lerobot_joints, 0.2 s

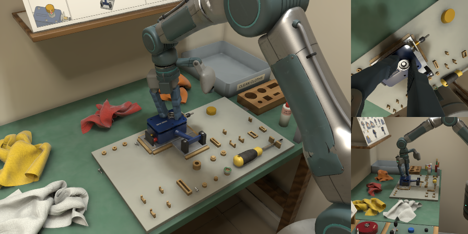R joints 7 39 86 -7 63 -127, 610 -97 98, -15 -9 -98, -82 -54 17, 26. Torso joints 113. Base. Camera 13 436 695, 59 -53 -60, -66 -75 0
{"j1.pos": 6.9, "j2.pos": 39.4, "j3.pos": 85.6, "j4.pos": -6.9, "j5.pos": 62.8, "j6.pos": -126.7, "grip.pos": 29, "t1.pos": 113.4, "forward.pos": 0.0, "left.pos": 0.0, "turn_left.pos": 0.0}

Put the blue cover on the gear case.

{"j1.pos": 6.9, "j2.pos": 39.5, "j3.pos": 85.8, "j4.pos": -6.9, "j5.pos": 62.6, "j6.pos": -126.7, "grip.pos": 25, "t1.pos": 113.4, "forward.pos": 0.0, "left.pos": 0.0, "turn_left.pos": 0.0}
